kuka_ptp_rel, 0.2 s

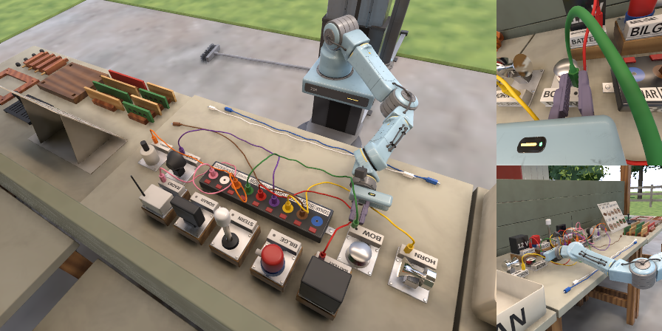R joints -58 106 -105 71 -21 -26 -37, 815 318 73, 98 10 -14, 10 -99 1, 13. Torso joints 453. Camera 1246 317 768, -51 -38 -77, -51 86 -9

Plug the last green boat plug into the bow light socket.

GRIP(0.0)
